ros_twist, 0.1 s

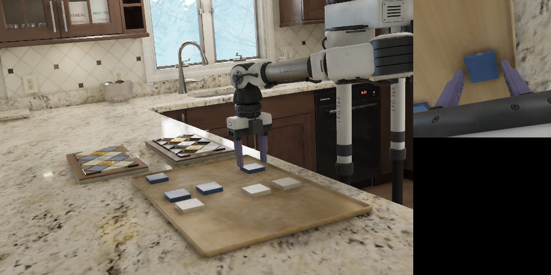R 576 -29 34, 0 0 -100, -100 9 0, 60. Base. Camera 1201 925 348, -45 -87 -21, -88 48 -9

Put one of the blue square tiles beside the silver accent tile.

twist: {linear: {x: 0.001, y: -0.001, z: -0.021}, angular: {x: 0.00, y: 0.00, z: 0.00}}
gripper: {position: 0.060}
cmd_vel: {linear: {x: 0.000, y: 0.000}, angular: {z: 0.00}}
